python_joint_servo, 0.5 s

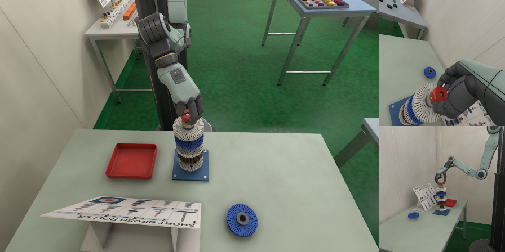R joints 43 7 115 23 -92 -33, 491 -260 336, 0 -1 -100, 100 -5 0, 37, tips 19 27 148, 31 83 149, 8 85 149, -13 50 70. Torso joints 822. Base. Camera 867 -500 783, -55 36 -75, 58 81 -4
arm.servo_j([0.756, 0.119, 2.009, 0.395, -1.602, -0.584])
arm.gripper.move(0.037)
arm.move_thumb(0.019, 0.027, 0.148)
arm.move_index(0.031, 0.083, 0.149)
arm.move_middle(0.008, 0.085, 0.149)
arm.move_ring(-0.013, 0.050, 0.070)
torso.move(0.822)
base.move(0.000, 0.000, 0.000)

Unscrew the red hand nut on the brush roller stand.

arm.servo_j([0.822, 0.335, 1.704, 0.706, -1.941, -1.275])
arm.gripper.move(0.038)
arm.move_thumb(0.018, 0.027, 0.149)
arm.move_index(0.031, 0.084, 0.149)
arm.move_middle(0.008, 0.086, 0.150)
arm.move_ring(-0.013, 0.049, 0.070)
